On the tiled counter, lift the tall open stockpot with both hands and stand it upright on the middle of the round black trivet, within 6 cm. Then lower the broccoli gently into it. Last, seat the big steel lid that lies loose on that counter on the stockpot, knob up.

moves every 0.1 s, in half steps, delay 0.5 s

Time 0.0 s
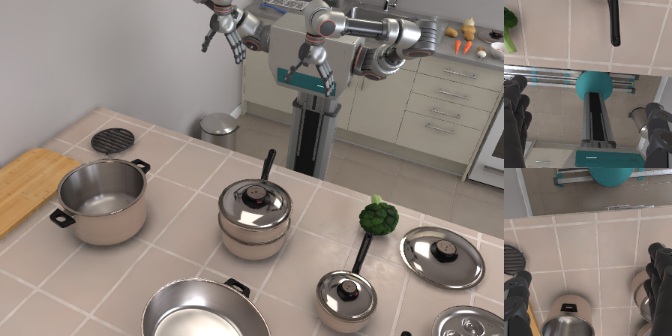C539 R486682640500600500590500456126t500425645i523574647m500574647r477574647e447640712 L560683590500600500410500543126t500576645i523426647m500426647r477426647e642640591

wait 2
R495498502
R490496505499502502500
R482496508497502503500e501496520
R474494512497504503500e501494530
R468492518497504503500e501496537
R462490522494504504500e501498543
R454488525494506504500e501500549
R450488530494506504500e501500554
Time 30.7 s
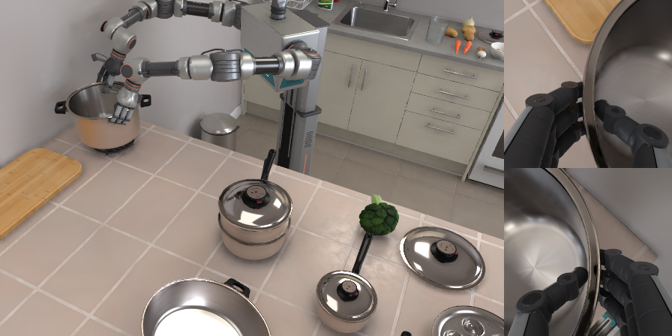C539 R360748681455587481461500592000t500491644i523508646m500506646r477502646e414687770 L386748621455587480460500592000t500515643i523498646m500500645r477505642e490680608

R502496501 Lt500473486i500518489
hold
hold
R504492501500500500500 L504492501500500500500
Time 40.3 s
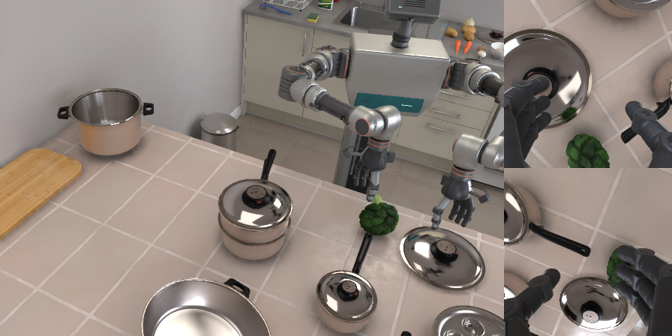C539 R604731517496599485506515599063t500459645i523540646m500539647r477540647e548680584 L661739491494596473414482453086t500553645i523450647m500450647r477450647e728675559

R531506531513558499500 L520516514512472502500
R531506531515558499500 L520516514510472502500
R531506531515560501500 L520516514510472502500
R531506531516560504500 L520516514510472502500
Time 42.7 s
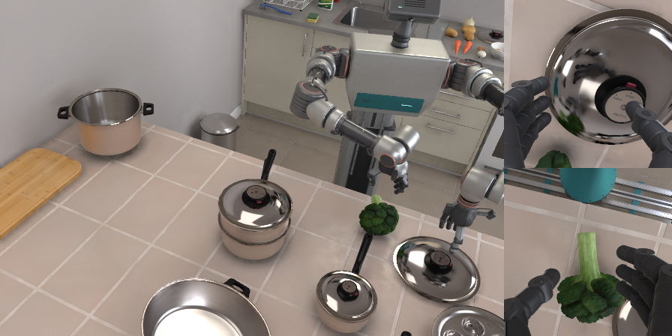C539 R630752547504597525599500485063t500459645i523540646m500539647r477540647e558691578 L678769503500600500478500402086t500553645i523450647m500449647r477450647e736688558

R500500500 L489500485
L496500494
hold
hold
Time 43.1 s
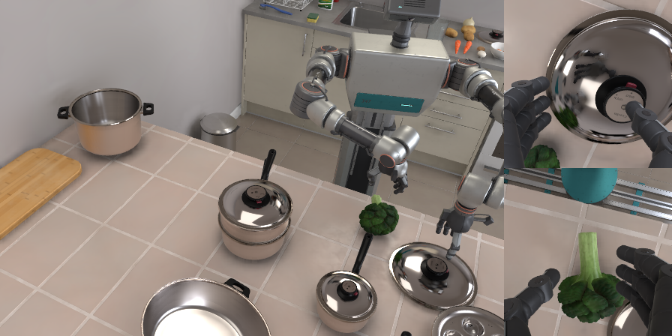C539 R630752547503596526599500486063t500459645i523540646m500539647r477540647e559691578 L672769495500600501478500402086t500553645i523450647m500449647r477450647e726692556

R500484500 L500472500
R498464499 L500440500
R499448502 L501416503
R499442502 L501404503
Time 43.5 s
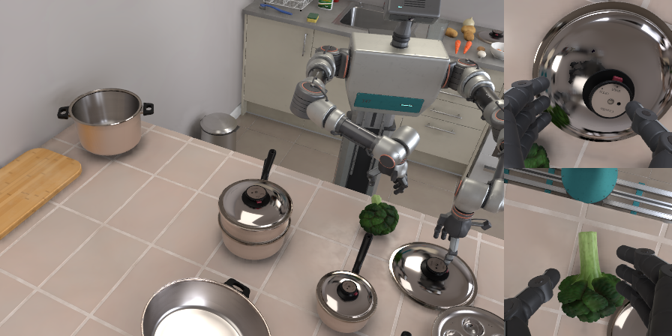C539 R630752547503596526599500486063t500459645i523540646m500539647r477540647e559691578 L669769491501600500478500402086t500553645i523450647m500449647r477450647e719694556

R499442502 L502400501
R500442500 L500406500
R501450498 L498416499
R501456498 L500428500
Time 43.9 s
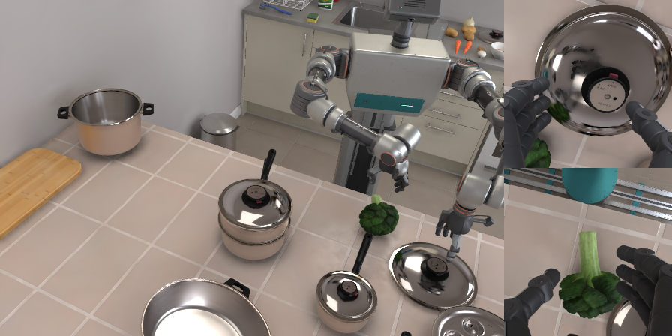C539 R630749546503596526599500486063t500459645i523540646m500539647r477540647e559689578 L669763491501600500478500402086t500553645i523450647m500449647r477450647e720691556

R500466500 L500442500
R500472500 L500456500
R500486500 L500476500
R500496500
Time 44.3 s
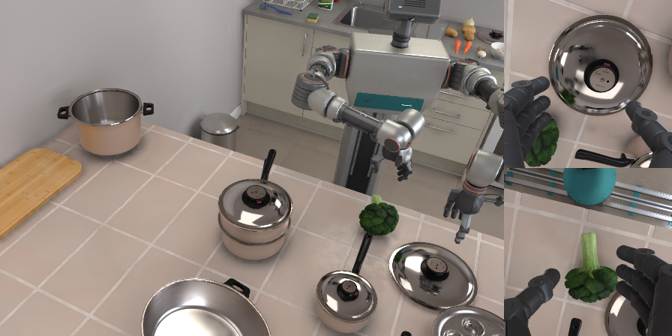C539 R630736547503597526599500486063t500459645i523540646m500539647r477540647e559683579 L670742491500600500478500402086t500553645i523450647m500449647r477450647e720680557

L501500498
hold
B500501499
B502507489
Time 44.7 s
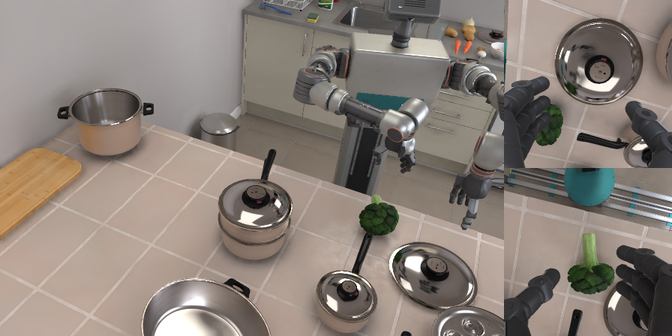C539 R630728547503597526599500486063t500459645i523540646m500539647r477540647e560679579 L670728491500600500478500402086t500553645i523450647m500449647r477450647e718675559

B505516473
B508524461
B507524462
B504517474
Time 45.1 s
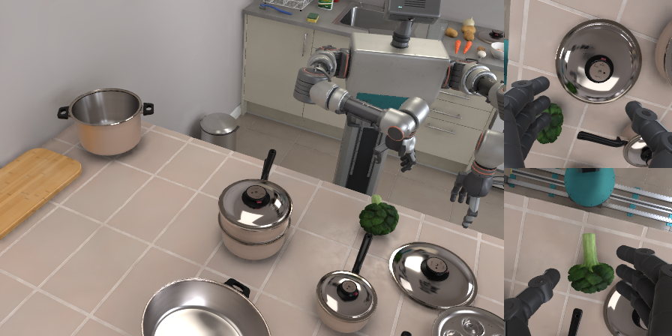C539 R630727547503596526599500486063t500459645i523540646m500539647r477540647e560678579 L670727491500600500478500402086t500553645i523450647m500449647r477450647e718674559

hold
hold
hold
hold
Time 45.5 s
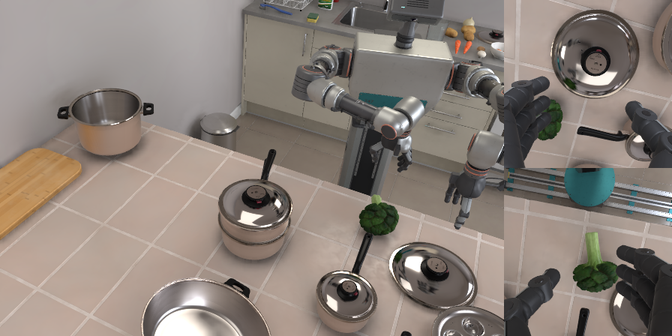C539 R626727547505597526598500479063t500459645i523540646m500539647r477540647e559678583 L662727488501600500471500404086t500553645i523450647m500449647r477450647e715674552

hold
hold
hold
hold
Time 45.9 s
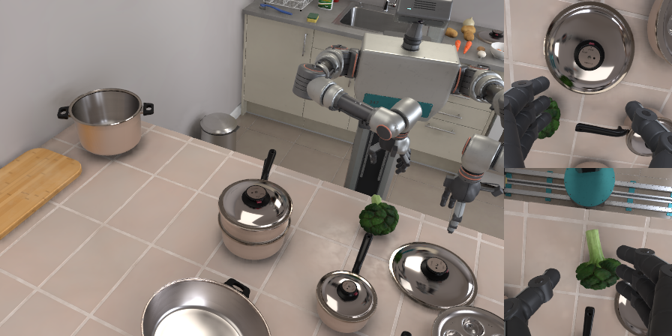C539 R625727546506596526597500475063t500459645i523540646m500539647r477540647e559678586 L659727486500600500467500406086t500553645i523450647m500449647r477450647e714674548

hold
hold
R504508495500496500500 L506526496500484500500
R510518491500494500500 L513552494500466500500
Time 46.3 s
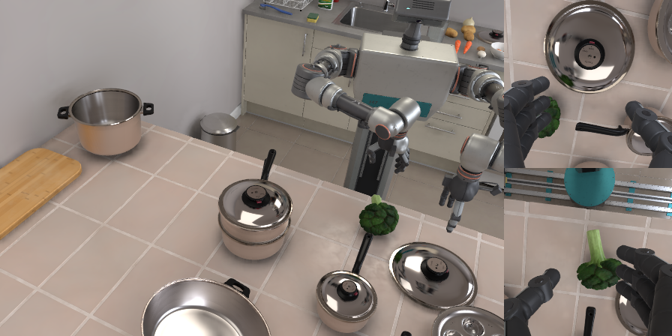C539 R625727546506596526597500475063t500459645i523540646m500539647r477540647e559678586 L658727486500600500467500406086t500553645i523450647m500449647r477450647e714674548

R515526489500492500500 L518572492500454500500
R515530489500490500500 L519582490500448500500
R514538492500490500500 L516592491499446502500
R512548496500490500500 L514596492499452502500
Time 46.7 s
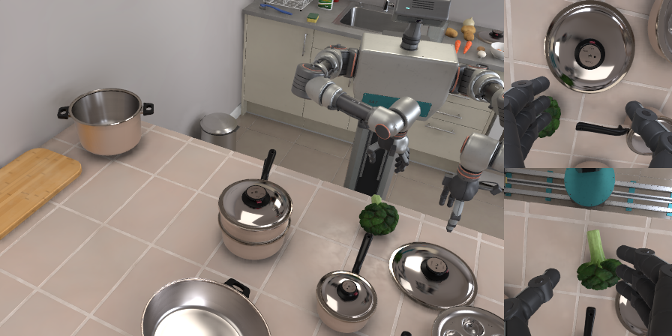C539 R624727546506596525597500475063t500459645i523540646m500539647r477540647e559678586 L658727486501600500467500406086t500553645i523450647m500449647r477450647e714674548

R511562506 L510592497500468500500
R506568513498498499500 L507584498500484500500
R503564516 L503570499500494500500
R501552513 L500554500
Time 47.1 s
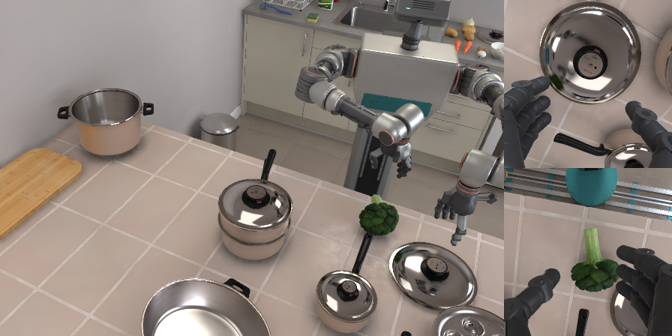C539 R627732544505596526598500481063t500459645i523540646m500539647r477540647e562681584 L661742485501600500498500400086t500553645i523450647m500449647r477450647e717681546

R501532509 L499528502
L499508502
hold
hold
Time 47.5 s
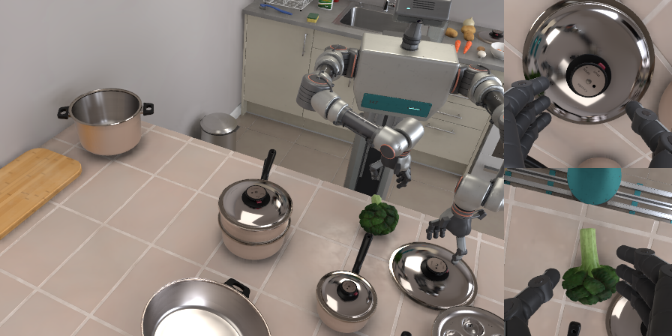C539 R629745545503597526599500486063t500459645i523540646m500539647r477540647e563687583 L664761484500600500524500403086t500553645i523450647m500449647r477450647e719691545

R500526500 L500514500
R500554500 L500528500
R500570500 L500536500
R500574500500498500500 L500538500
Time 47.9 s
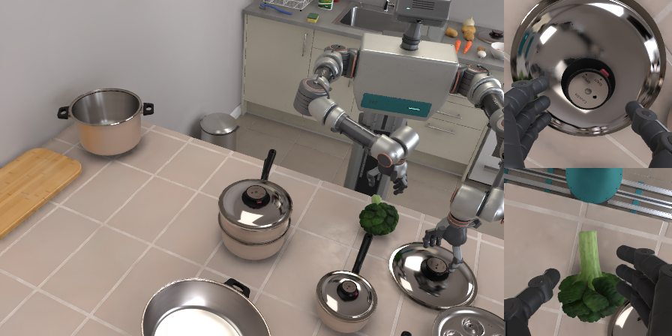C539 R630752547504597526599500485063t500459645i523540646m500539647r477540647e562691583 L664769484500600500524500403086t500553645i523450647m500449647r477450647e718695544

R502568501 L500534500
R502558501 L500528500
R500546500 L500522500
R498534499 L500516500
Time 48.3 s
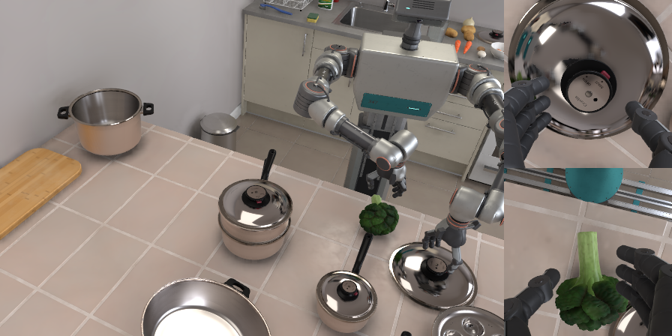C539 R630758547504597526599500485063t500459645i523540646m500539647r477540647e562694583 L664772484500600500524500403086t500553645i523450647m500449647r477450647e718696544

R500518500 L500510500
R500506500
hold
hold
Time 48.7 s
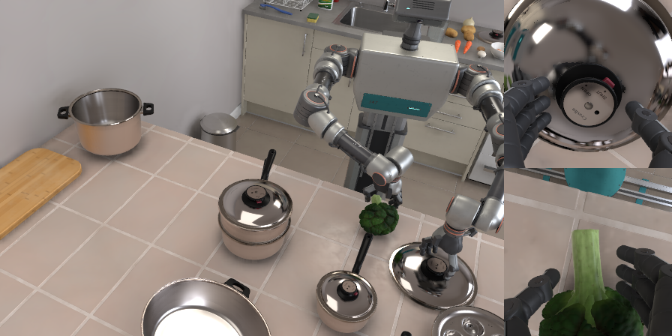C539 R630773547503596526599500486063t500459645i523540646m500539647r477540647e563702582 L664779484500600500524500403086t500553645i523450647m500449647r477450647e717701544

Rt500503500i500497500m500497500r500497500 Lt500497500i500502500m500503500r500502500
Rt500508500i500492500m500492500r500492500 Lt500491500i500508500m500509500r500508500
Rt500512500i500488500m500488500r500488500 Lt500488500i500511500m500512500r500511500
Rt500512500i500488500m500488500r500488500 Li500511500m500512500r500511500
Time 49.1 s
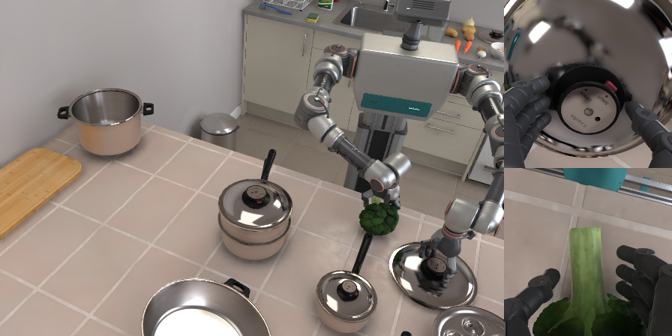C539 R630778547503597526599500486063t500459645i523540646m500539647r477540647e564704582 L664781484500600500524500403086t500553645i523450647m500449647r477450647e716702544

Rt500512500i500488500m500488500r500488500 Lt500493500i500512500m500512500r500512500
Rt500512500i500488500m500488500r500488500 Lt500495500i500512500m500512500r500512500
Rt500504500i500499500m500499500r500499500 Lt500502500i500501500m500502500r500501500
Rt500507498i500498499m500497499r500498499 Lt500491499i500503499m500506499r500503499
R500500500t500518493i500493497m500492497r500493497 Lt500480496i500507498m500511498r500507498
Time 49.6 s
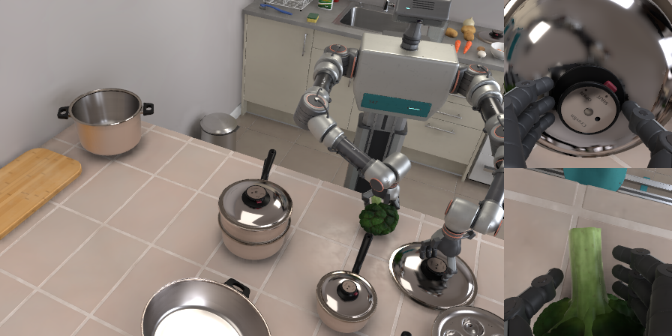C539 R630777547503597526599500486051t500465645i523533647m500533647r477533647e564704582 L664781484500600500524500403072t500546645i523456647m500457647r477456647e716702544

Rt500526488i500487495m500486495r500486495 Lt500476495i500510498m500513497r500510498
Rt500524489m500486495 Lt500473493i500514497m500522496r500515497
Rt500524490i500486496m500484495r500485496 Lt500474493i500514497m500523495r500515497
Li500514497m500524495
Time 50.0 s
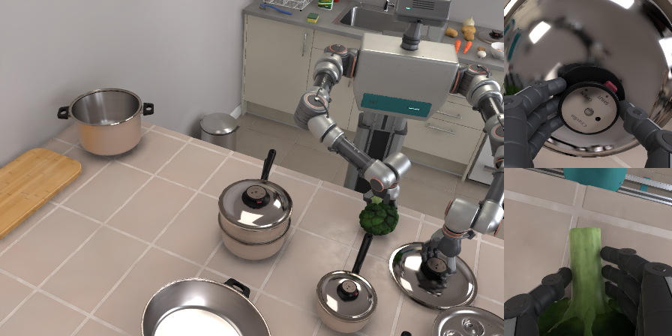C539 R630777547503597526599500486032t500474646i523523647m500523647r477523647e564704582 L664781484500600500524500403061t500542645i523468647m500464647r477468647e716702544

Lt500474493
hold
hold
hold
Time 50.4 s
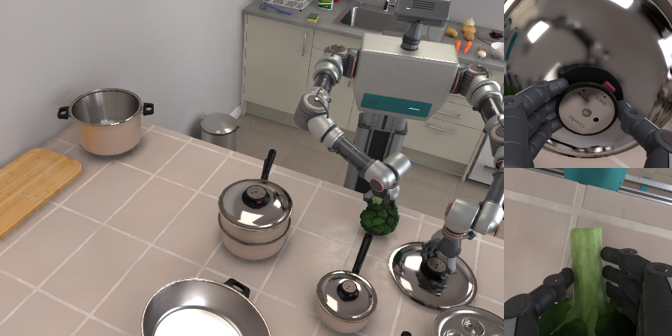C539 R630778547503597526599500486028t500477644i523523646m500523646r477523646e564704582 L664782484500600500524500403057t500538645i523470646m500463647r477470646e716702544

L500494500
hold
L499494502
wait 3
R499472502 L502472501
